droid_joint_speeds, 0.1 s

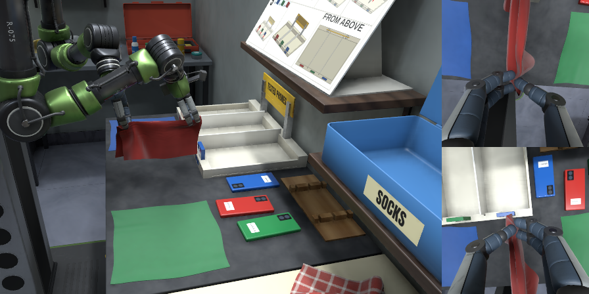R joints -13 -11 125 35 -84 101, 447 -81 171, 36 0 -93, 1 -100 0, 0, tips 0 -7 143, 12 6 145, -12 7 145. L joints -60 -15 129 12 -75 148, 256 -82 170, 18 0 -98, 1 -100 0, 0, tips 0 7 142, 12 -9 145, -12 -7 144. Torso joints 671. Base. Camera 274 -1083 625, 22 85 -47, 97 -23 3

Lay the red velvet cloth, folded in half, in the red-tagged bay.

[0.01, 0.00, 0.06, 0.02, 0.00, -0.07, 1.00, 0.000, 0.000, 0.000, 0.000, 0.000, 0.000, 0.000, 0.000, 0.000, 0.01, 0.05, 0.05, -0.02, -0.09, 0.00, 1.00, 0.000, 0.000, 0.000, 0.000, 0.000, 0.000, 0.000, 0.000, 0.000, 0.000, 0.000, 0.000, 0.00]
